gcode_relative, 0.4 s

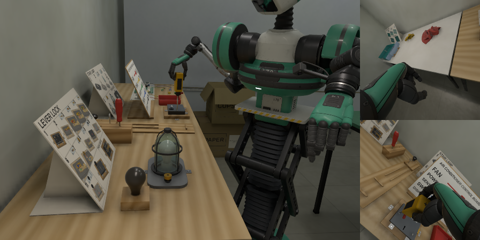R -130 -597 233, -1 0 -100, 81 -58 -1, 36, tips 15 20 124, 21 71 125, 4 71 125, -12 66 121, -28 67 109. L 459 259 240, 0 0 -100, -100 0 0, 15, tips 15 -26 125, 15 -68 126, 6 -43 74, -10 -40 66, -21 -39 59. Base. Camera 1096 363 488, -76 -58 -31, -62 79 4

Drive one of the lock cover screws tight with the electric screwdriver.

T1 G91 G1 X0.0 Y0.0 Z0.0 A0.0 B0.0 C0.0 S21.2
T2 G91 G1 X0.0 Y0.0 Z0.0 A0.0 B0.0 C0.0 S15.4
